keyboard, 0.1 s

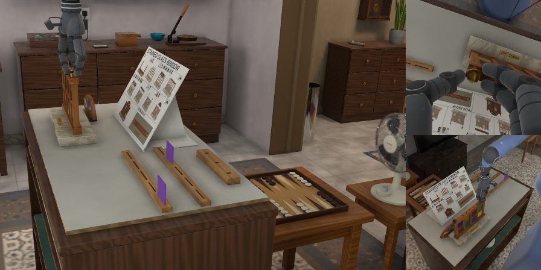R -395 348 1550, 0 100 0, -60 0 80, 26, tips 0 -25 177, 15 24 178, -15 24 178. Base. Camera 610, 1 34 94, 100 -4 0

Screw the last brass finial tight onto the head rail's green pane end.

> q10 x1
